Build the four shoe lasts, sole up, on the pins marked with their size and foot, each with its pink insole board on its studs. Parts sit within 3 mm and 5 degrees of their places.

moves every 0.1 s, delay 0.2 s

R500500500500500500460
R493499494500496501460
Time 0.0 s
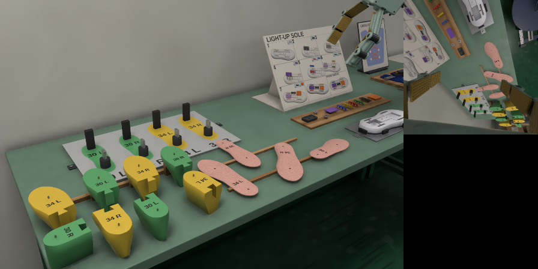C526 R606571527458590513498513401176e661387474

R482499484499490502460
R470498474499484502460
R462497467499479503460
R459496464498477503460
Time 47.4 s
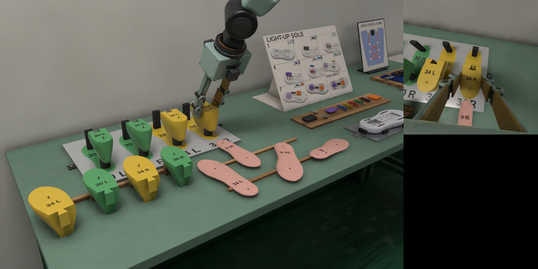C526 R505616530475590536583500556060e598457458

hold
hold
R500486499500500500506
R500472499
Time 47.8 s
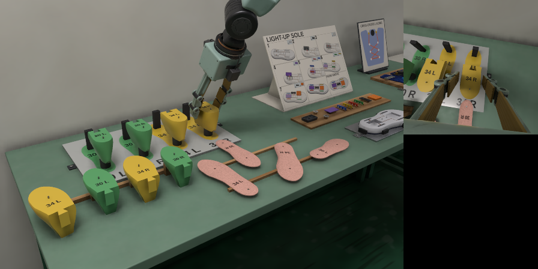C526 R505616530475590536583500556076e598457458

R500466496
R497475492
R493486479
R489495466499501499500
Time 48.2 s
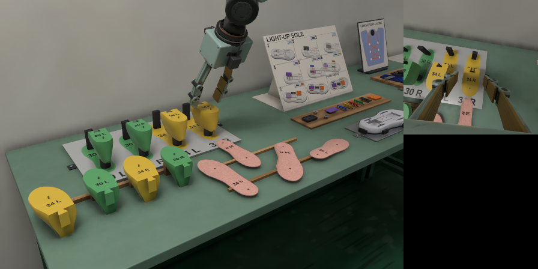C526 R505607529475590536583501556082e603452455

R485503456
R484505453499501499500
R484505450
R484505450
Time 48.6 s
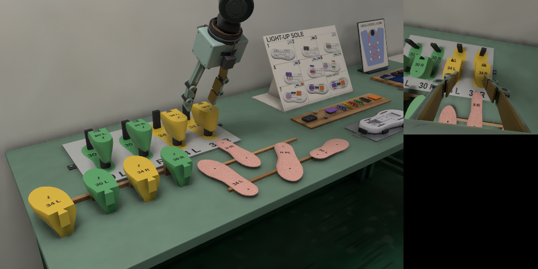C526 R500603517476590536583501555082e601450447

R484505450500501500500
R484505451
R484505451
R484505452499500500500
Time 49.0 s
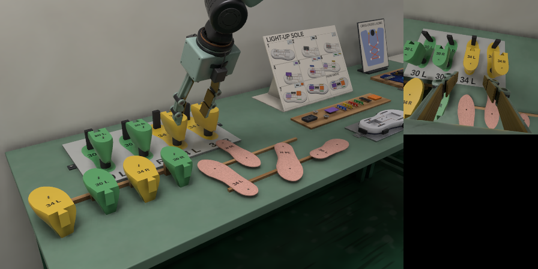C526 R493605496477590536584500554082e596451436

R485507454
R486509457500500501500
R489510466
R492511475
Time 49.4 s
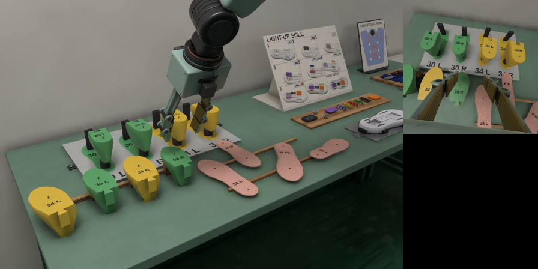C526 R486608476477590537585499553082e591453425

R496509489
R499504496
hold
hold
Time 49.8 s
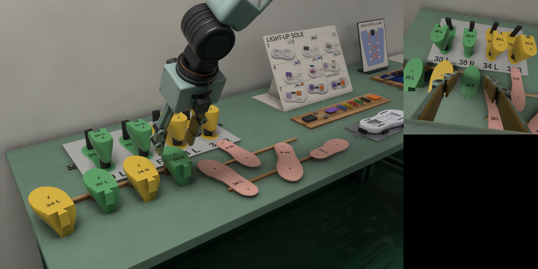C526 R482612464477590538585500553082e587455419

R501509500
R501518500
R500524500
R500522500
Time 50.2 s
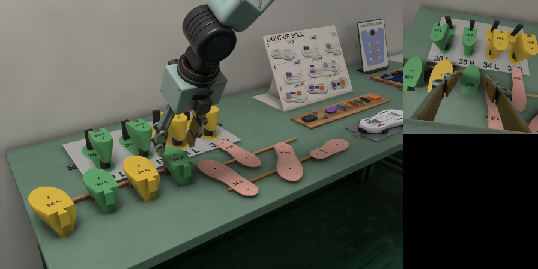C526 R483614465477590537585500553082e587455420

R501519500
R500516500
R500508500
hold
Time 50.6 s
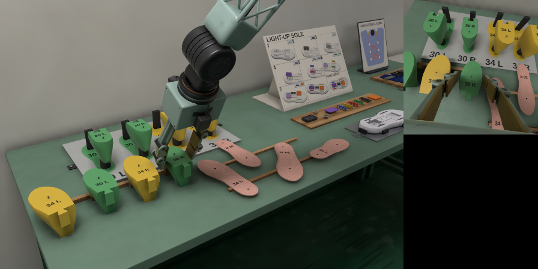C526 R483623465477590537585500553082e582460421

hold
R500500500500500500460
R500500500500500500460
R500500500500500500460
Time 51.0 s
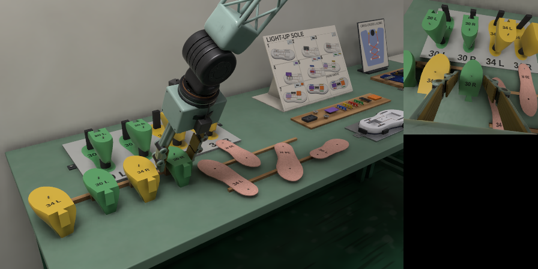C526 R483624465476590537585500553082e581461421

R500500500500500500460
R500500500500500500490
R500500500500500500490
R500500500500500500490
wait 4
R499484502
R497468504
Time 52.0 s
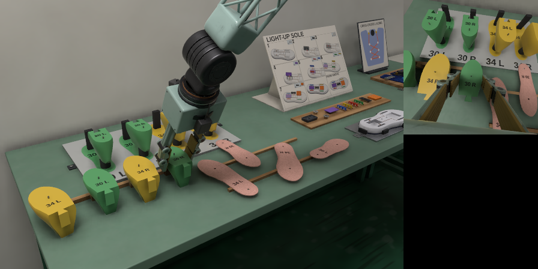C526 R483625465476590537585500553067e581461421

R491455512500501499500
R482456522
R474462532501501499500
R470469538502501500500
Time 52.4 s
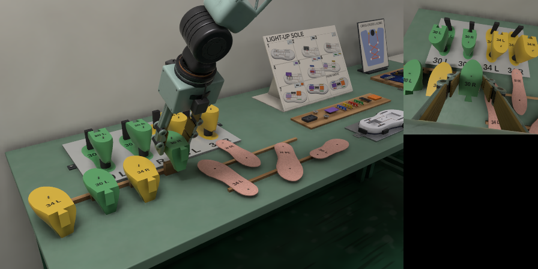C526 R480611468477590537585500553067e585457421

R467477542502501501500
R466481543
R466482543502500502500
R466483543
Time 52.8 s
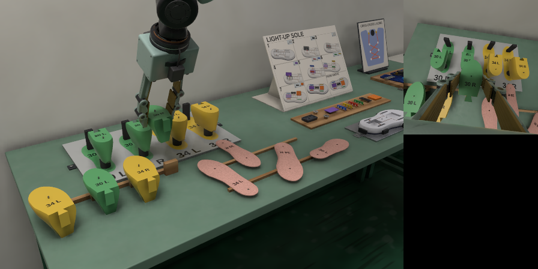C526 R468599484480591537586498551067e583460428

R466484543
R467486543501500503500
R469494540501499503500
R472504536501498504500
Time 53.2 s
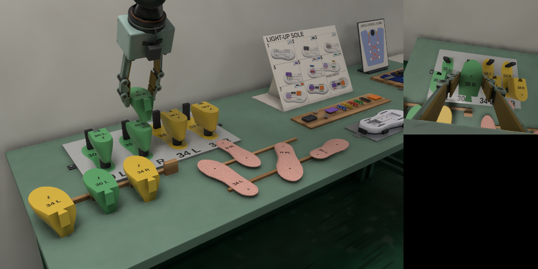C526 R455593500481591537586497551067e576470438

R479518525
R488528514
R496531504
R501527499
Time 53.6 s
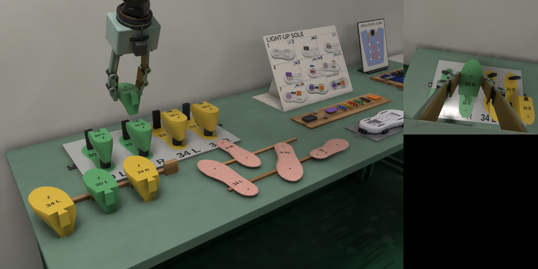C526 R444594515479591535585500552067e569482447

R502516497
hold
hold
hold
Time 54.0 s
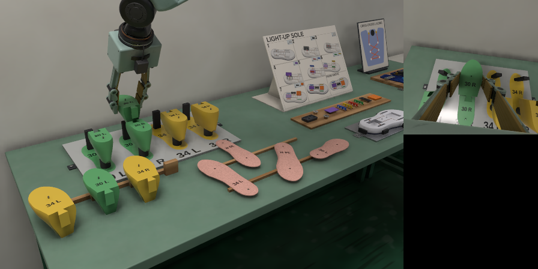C526 R443605515477590538585500553067e567485447

hold
R501501498
R502503497
R502504497500499500500
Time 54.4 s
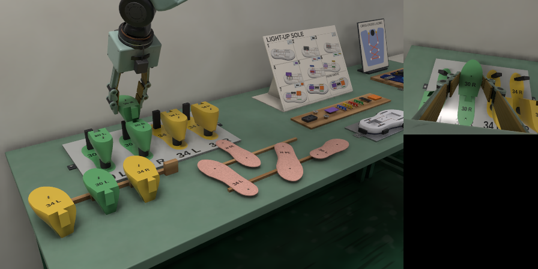C526 R443605515477590537585500553067e566485448

R501504498
R501504499
R501504500
R501504500
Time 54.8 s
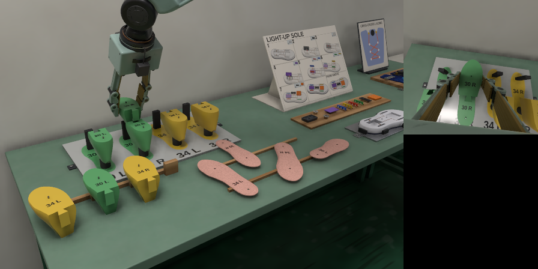C526 R444607514476590537585500553067e567485447

R500504500
R500505500
R500505500
R500504500
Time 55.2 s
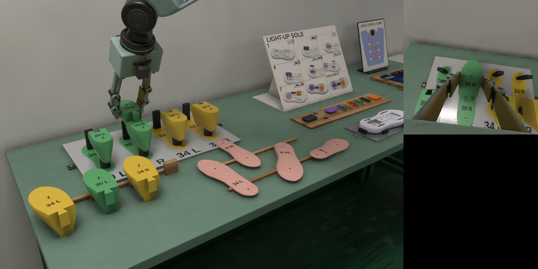C526 R444609514476590537585500553067e566485447

R500504500
R500504500
R500504500
R500504500
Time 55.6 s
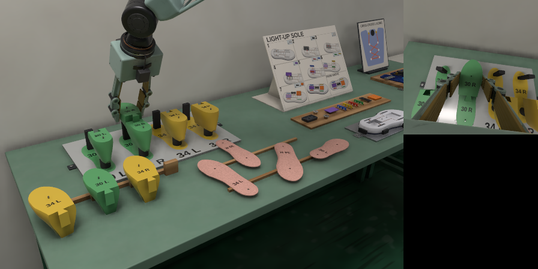C526 R444611514477590537585500553067e565486448

R500504500
R501504500
R501504500
R500504500
